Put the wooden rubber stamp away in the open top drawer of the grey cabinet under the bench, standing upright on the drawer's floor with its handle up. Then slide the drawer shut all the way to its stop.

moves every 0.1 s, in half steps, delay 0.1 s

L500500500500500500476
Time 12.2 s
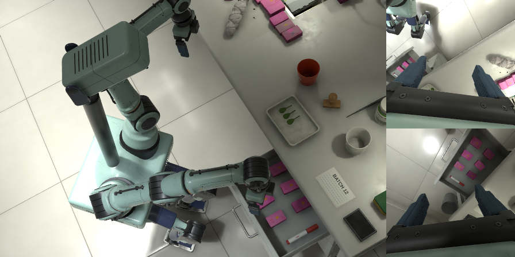C563 R487874367500600500530500596094e419847369 L434861505500600500530500595094e375819462

R497500493 L509502497
R490500484 L521506493499502496500
R477500464 L549514485499504492500
R460500443 L578522475498506486500
R448500426 L606528467498508484500
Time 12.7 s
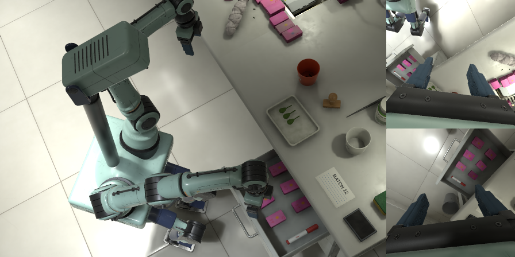C563 R485874364500600500530500596094e417845367 L439863503503600500531499595070e376819462

R442500416 L623532460497510479500
R440498412 L634534457497510477500
R438498412 L636536456498512475500
R439498410 L638536456498512475500
R439500410 L638536456496512475500
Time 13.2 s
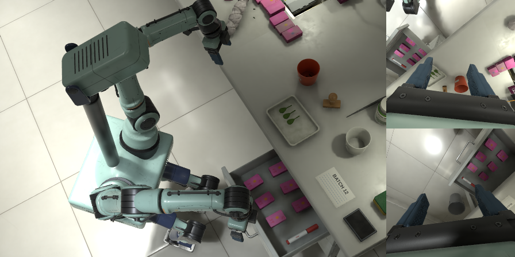C563 R472874346500600500530500596094e402835356 L466870495517598497538496592070e385819468

R439500410 L638536456496510475500
R438500412 L638536456496510475500
R440500414 L638534456498510475500
R442500415 L638534458498512475500
R450500428 L638534456498512475500
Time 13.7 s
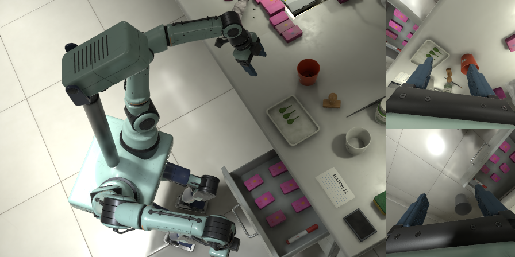C563 R459874327500600500530500596094e390831348 L495877485533594493544492589070e400822476

R464500446 L638534458498510475500
R478500468 L638536456498510475500
L638536458498510475500
R497500495 L636540456498512475500
L634544457498512475500
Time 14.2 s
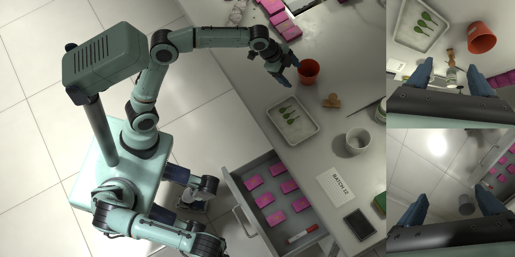C563 R453874318500600500530500596094e385830345 L524885476548587487549485586070e419830482

L627550460498510475500e591570514
L617554463497510477500
L595550474497508481500
L568538480498506486500
L540522488
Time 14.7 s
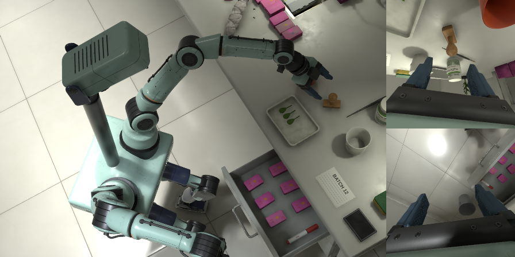C563 R453874318500600500530500596094e385830345 L549896468559579481553480582070e438845484

hold
hold
L502500502500500498500
hold
L500500500
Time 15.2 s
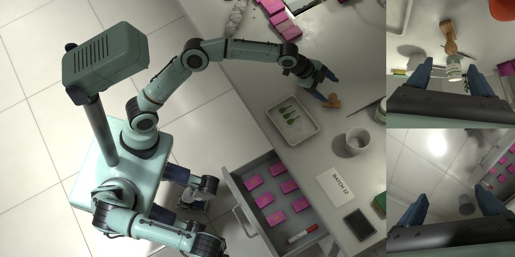C563 R453874318500600500530500596094e385830345 L552898467561577481553478582070e442848483

hold
L500502500498498502500
L502502500497496504500
L504504503493490507500
L504506501489482508500
L506512501484474512500
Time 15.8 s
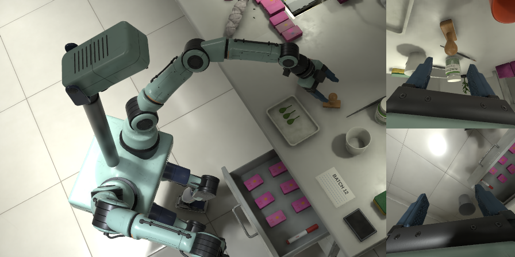C563 R453874318500600500530500596094e385830345 L553898467560578481551481584070e442849483

L508516501482470515500
L514530500481470517500
L518548499482472515500
L521560497486480510500
L521562497
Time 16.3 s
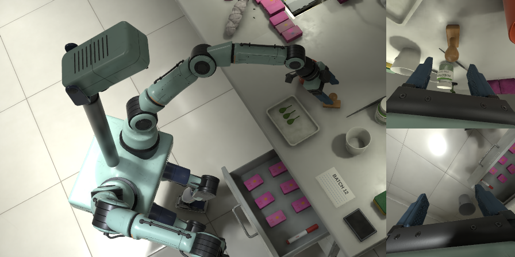C563 R453874318500600500530500596094e385830345 L555903467556581483535496594070e447854481

L517554496498496502500
L513544496
L509530497
hold
hold
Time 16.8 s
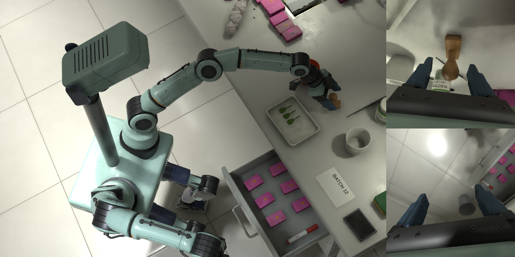C563 R453874318500600500530500596094e385830345 L558914466555582483530500595070e451860480

L500500500500500500460
L500500500500500500460
L500500500500500500460
L500500500500500500466
hold
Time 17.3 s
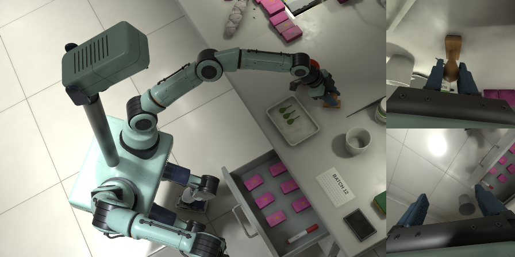C563 R453874318500600500530500596094e385830345 L558914466555582483530500595030e451860480

hold
L500488500
L500470498500496500500
L499442494500492500500
L494422487500490500500
L484420471500488500500
L473434449500486500500
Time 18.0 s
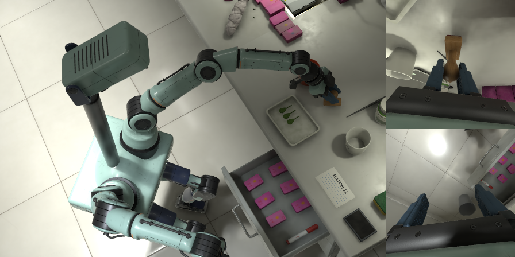C563 R453874318500600500530500596094e385830345 L558909466555582484527500596030e451858478

L461464419500484500500
L451488398500484500500
L445504383500484500500
L441510378500484500500
L441512378500484500500
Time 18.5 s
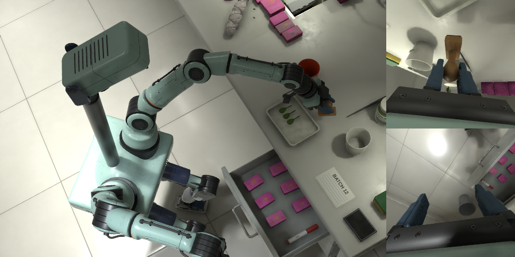C563 R453874318500600500530500596094e385830345 L550899449557582491516500599030e444846471

L439512378500484500500
L441512378500484502500
L439512378500484502500
L441514378500484502500
L442512376500486500500
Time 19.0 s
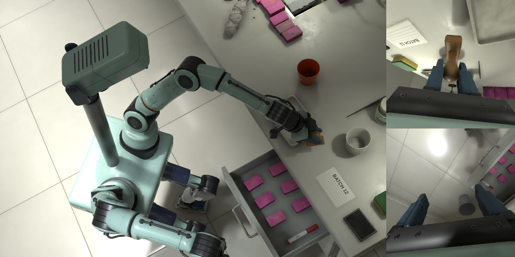C563 R453874318500600500530500596094e385830345 L539901425557582497505500600030e439840459

L442512376500486500500e498506435
L440512376500484500500e500512431
L439512378500484500500
L441514378500484500500
L443526380500484498500
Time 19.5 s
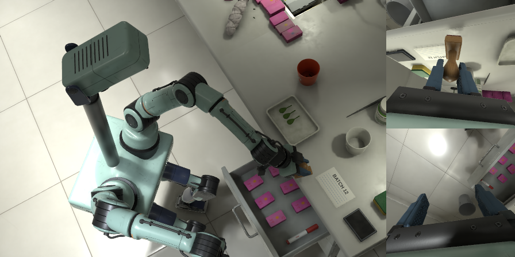C563 R453874318500600500530500596094e385830345 L526904399557582504494500600030e439841445

L446542387500482500500
L454568402500480498500
L465592422500480500500
L479616450500482500500
L492628473498484500500
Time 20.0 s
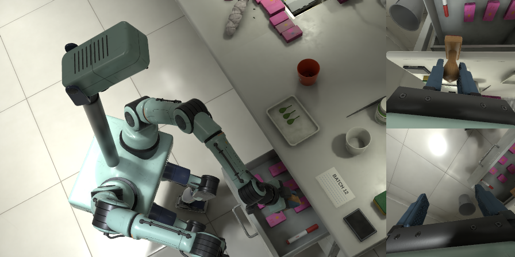C563 R453874318500600500530500596094e385830345 L514915373556582512479500598030e438850425

L499628492498484500500
L504618501500486500500
L503590505500490500500
L504562503500494500500
L502530502
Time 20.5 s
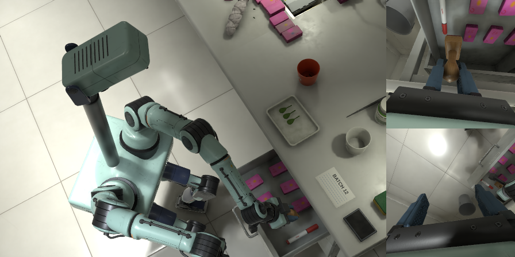C563 R453874318500600500530500596094e385830345 L513938370554582518469500595030e441862415

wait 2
L500500500
hold
L500502500
L508510503
L517524509
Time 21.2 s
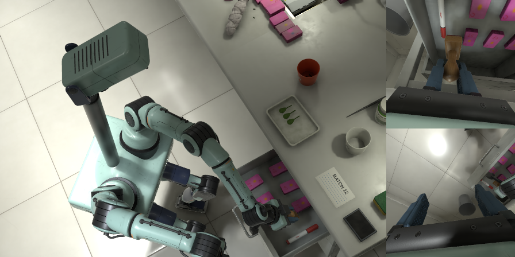C563 R453874318500600500530500596094e385830345 L513944371554582519467500594030e442864414

L538548518
L555570526
L570590535
L574600535
L564600532
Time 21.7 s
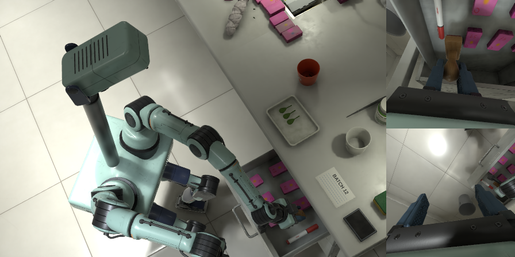C563 R453874318500600500530500596094e385830345 L522955375554582519467500594030e446873414

L551592526
L534574517
L523558511
L513542506
L508532503
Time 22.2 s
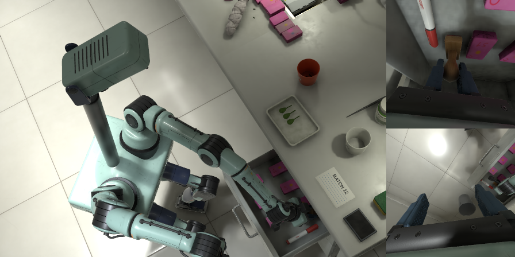C563 R453874318500600500530500596094e385830345 L532972380554582519467500594030e451892414

hold
L500508500
hold
hold
L498506500500498500525
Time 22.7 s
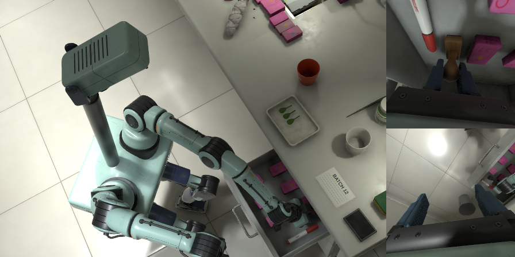C563 R453874318500600500530500596094e385830345 L533977380554582519467500594030e451896414

hold
hold
hold
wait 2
L498486498
L493470495
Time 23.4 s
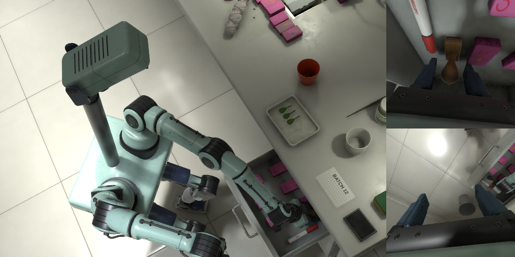C563 R453874318500600500530500596094e385830345 L533977380554582519466500594055e451896414

L483440489
L470416485e493416507
L447400476
L426398467
L405408460502502502500
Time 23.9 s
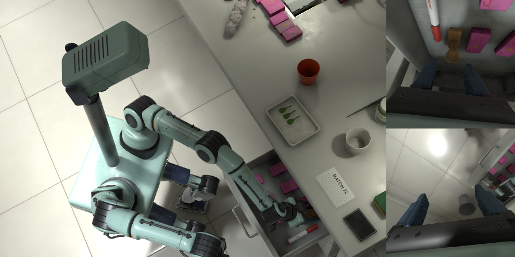C563 R453874318500600500530500596094e385830345 L527962377554582519466500594055e449883415

L393420460
L380440462503504505500
L372458465505506505500
L365478468509510505500
L361490471511512508460
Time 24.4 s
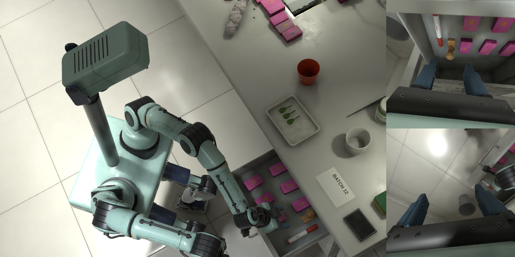C563 R453874318500600500530500596094e385830345 L503948369554582519469498595055e439862413

L358496473511512508460e454462485
L358500473511512508460
L362510475513514508479
L367524480513514508500
L386550491515516510500
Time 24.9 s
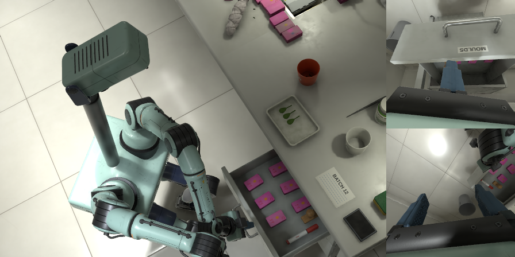C563 R453874318500600500530500596094e385830345 L476947363552583520478490597000e429854410

L409574503513516510500
L441602515513516510500
L468620524513514508500
L492626529513512508500
L504618529509512507500e523572471
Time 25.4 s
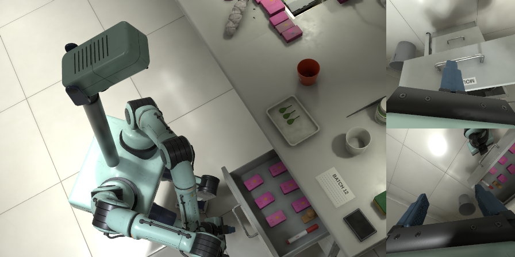C563 R453874318500600500530500596094e385830345 L457966365549584523491478597000e424859402

L507592523507510505500
L506562515
L503532507502504502500
L502514502
hold
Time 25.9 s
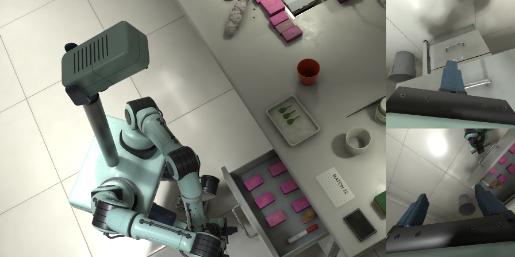C563 R453874318500600500530500596094e385830345 L458982369547585524498474596000e427871397

hold
hold
L511498506
L525498512
L539500520
L547500525
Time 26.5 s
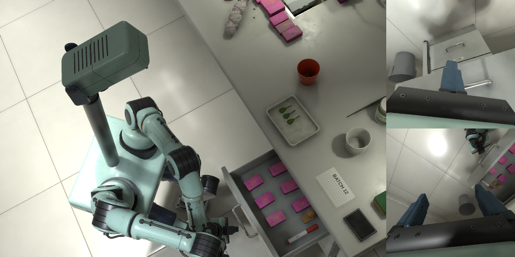C563 R453874318500600500530500596094e385830345 L460982369547585524498474596000e428871398

L562500533
L577500542
L601498554
L611498559
L616498562
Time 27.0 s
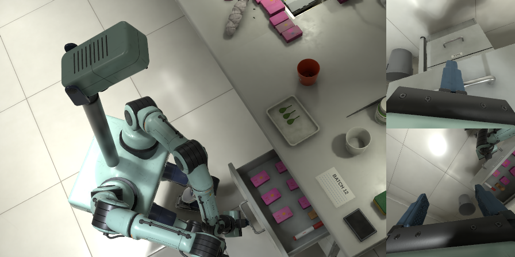C563 R453874318500600500530500596094e385830345 L473983376547585524498474597000e435871403

L618498562
L620498564
L620498562
L618498562
L612496559
